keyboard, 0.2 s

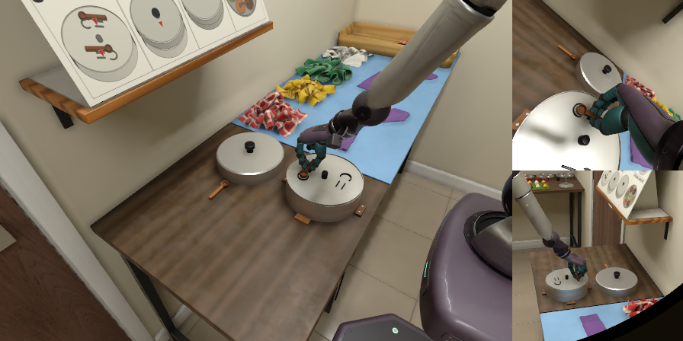R 128 540 614, -1 100 1, -80 -2 60, 6, tips 15 36 125, 24 56 126, 7 58 125, -10 42 56, -22 42 51. Base. Camera 1465, -2 67 74, 100 3 0

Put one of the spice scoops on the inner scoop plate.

> r2 z2 thumb -1 -8 2 index 1 6 1 middle 0 5 1
